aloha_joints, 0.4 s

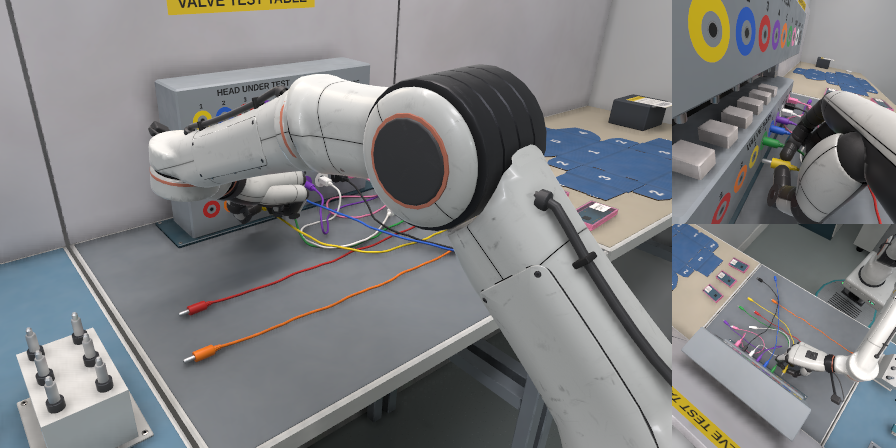R joints -14 39 74 -87 74 114, 853 -9 899, 51 -18 -84, 11 -95 28, 0, tips 25 51 155, 26 80 157, 9 64 90, -14 61 80, -31 59 73. Torso joints 357. Base. Camera 37 313 1312, 77 -45 -45, -49 -87 1
[-0.248, 0.685, 1.286, -1.522, 1.288, 1.994, 0.00, 0.025, 0.051, 0.155, 0.026, 0.080, 0.157, 0.009, 0.064, 0.090, -0.014, 0.061, 0.080, -0.031, 0.059, 0.073, 0.357, 0.000, 0.000, 0.000]

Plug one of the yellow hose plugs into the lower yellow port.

[-0.255, 0.749, 1.185, -1.532, 1.363, 1.976, 0.00, 0.026, 0.056, 0.152, 0.026, 0.075, 0.155, 0.009, 0.064, 0.089, -0.014, 0.061, 0.080, -0.031, 0.059, 0.072, 0.357, 0.000, 0.000, 0.000]
